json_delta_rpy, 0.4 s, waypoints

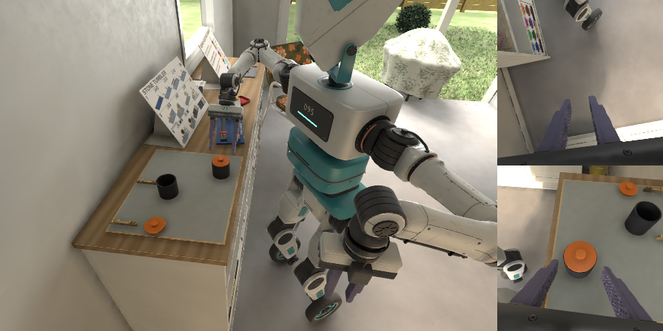R 343 -235 106, 33 48 -82, 80 -60 -3, 78. L 340 430 178, 0 0 -100, -82 58 0, 32. Base. Camera 640 590 750, -34 -69 -64, -90 43 2

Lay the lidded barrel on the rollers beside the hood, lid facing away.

{"right": {"position": {"x": -3.3, "y": -7.0, "z": -26.6}, "rotation": {"roll": 14.9, "pitch": -12.8, "yaw": 3.1}, "grip": 0.70}, "left": {"position": {"x": 0.5, "y": -0.3, "z": 0.2}}}
